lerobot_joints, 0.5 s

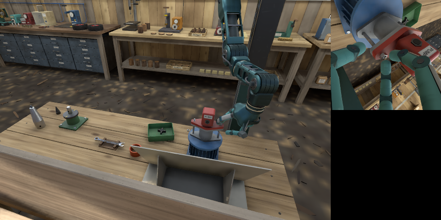R joints -112 37 59 -2 -99 138, -12 414 213, 62 -30 -72, 65 -32 69, 31, tips 0 -47 153, 13 8 154, -9 5 153. Torso joints 833. Base. Camera 3 1066 692, 29 -78 -56, -94 -34 -1
{"j1.pos": -112.4, "j2.pos": 37.2, "j3.pos": 58.8, "j4.pos": -2.5, "j5.pos": -98.8, "j6.pos": 138.1, "grip.pos": 21, "thumb_x.pos": 0.0, "thumb_y.pos": -46.5, "thumb_z.pos": 152.6, "index_x.pos": 13.5, "index_y.pos": 7.8, "index_z.pos": 153.5, "middle_x.pos": -8.6, "middle_y.pos": 5.0, "middle_z.pos": 152.6, "t1.pos": 833.0, "forward.pos": 0.0, "left.pos": 0.0, "turn_left.pos": 0.0}

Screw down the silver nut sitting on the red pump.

{"j1.pos": -117.7, "j2.pos": 14.5, "j3.pos": 96.5, "j4.pos": -4.2, "j5.pos": -110.1, "j6.pos": 76.8, "grip.pos": 22, "thumb_x.pos": 0.0, "thumb_y.pos": -46.7, "thumb_z.pos": 153.2, "index_x.pos": 12.2, "index_y.pos": 7.6, "index_z.pos": 153.3, "middle_x.pos": -11.4, "middle_y.pos": 6.5, "middle_z.pos": 152.8, "t1.pos": 833.1, "forward.pos": 0.1, "left.pos": 0.0, "turn_left.pos": 0.0}
